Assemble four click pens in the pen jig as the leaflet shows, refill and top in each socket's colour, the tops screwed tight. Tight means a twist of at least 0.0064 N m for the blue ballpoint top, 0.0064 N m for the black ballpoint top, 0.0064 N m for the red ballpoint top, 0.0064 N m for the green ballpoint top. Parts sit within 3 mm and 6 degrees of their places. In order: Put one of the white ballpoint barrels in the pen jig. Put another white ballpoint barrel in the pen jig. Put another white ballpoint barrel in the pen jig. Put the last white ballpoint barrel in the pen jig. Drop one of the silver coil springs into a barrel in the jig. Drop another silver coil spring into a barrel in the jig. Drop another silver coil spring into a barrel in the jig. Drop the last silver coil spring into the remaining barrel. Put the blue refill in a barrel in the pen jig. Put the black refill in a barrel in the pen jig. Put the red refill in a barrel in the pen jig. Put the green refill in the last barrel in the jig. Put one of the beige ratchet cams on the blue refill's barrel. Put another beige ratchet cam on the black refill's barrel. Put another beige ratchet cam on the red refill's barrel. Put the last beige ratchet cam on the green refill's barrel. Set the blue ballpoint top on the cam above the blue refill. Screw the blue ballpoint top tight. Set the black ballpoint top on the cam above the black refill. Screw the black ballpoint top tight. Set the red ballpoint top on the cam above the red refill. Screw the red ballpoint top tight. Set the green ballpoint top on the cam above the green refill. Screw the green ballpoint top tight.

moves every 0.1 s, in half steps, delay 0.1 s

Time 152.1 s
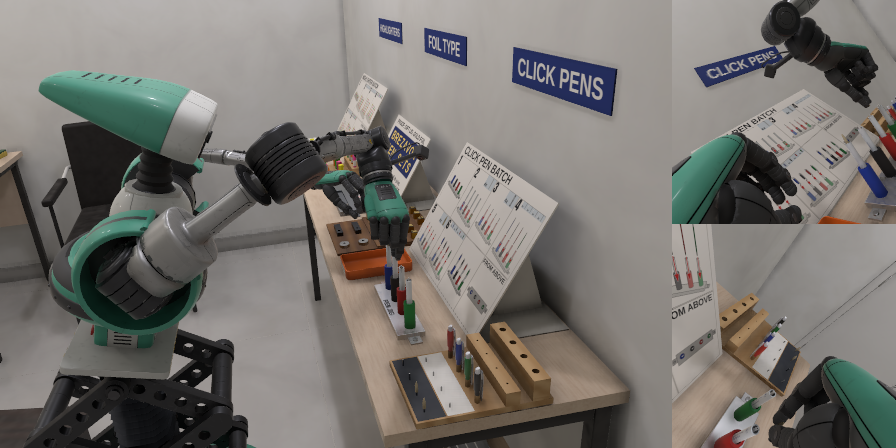C523 R517622502498600494521494402000t515540625i516555626m506545565r490541558l478541552e475562458 L500625560551574455437567540008t515465625i521442625m504441626r488441622l472439610e384599623

R501518540e515544528
R502516514
R500508504
hold
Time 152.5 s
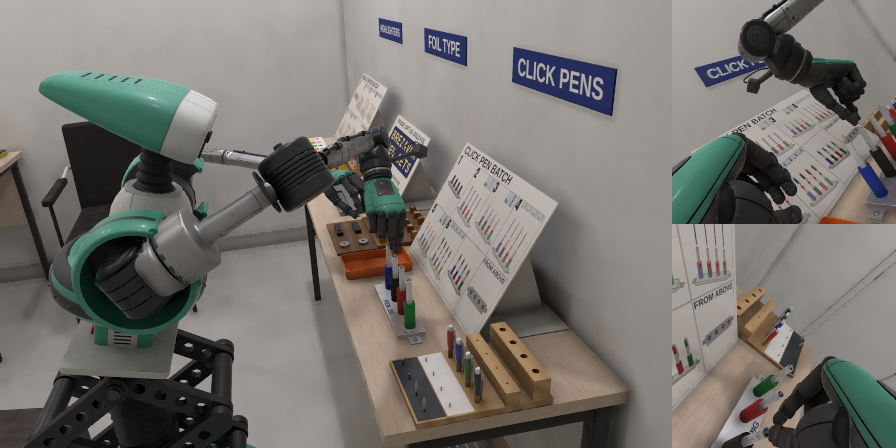C523 R517625510499600494519495402000t515540625i516555626m506545564r490541558l478541552e477568462 L500625560551574455437567540008t515465625i521442625m504441626r488441622l472439610e384598623

hold
hold
hold
hold
R500500502494500499500e492496515
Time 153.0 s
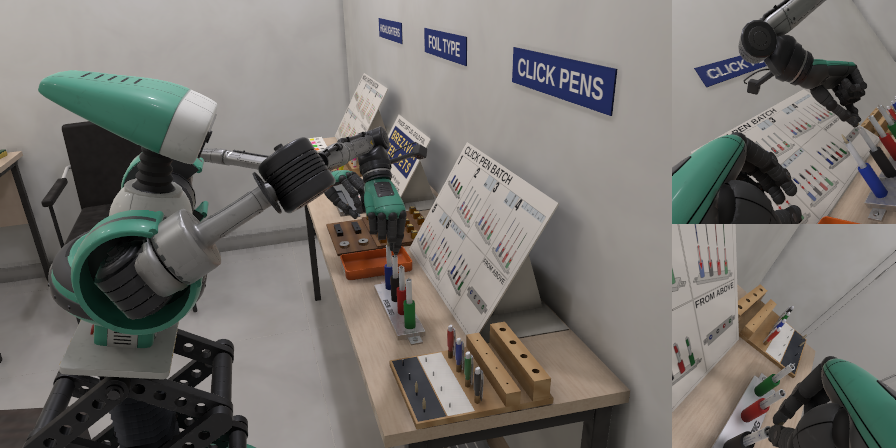C523 R517625510499600495519495402000t515540625i516555626m506545564r490541558l478541552e477568462 L500625560551574455437567540008t515465625i521442625m504441626r488441622l472439610e384598623

R499500506490500499500e487494529
Re489494525
R500498502
R500502498
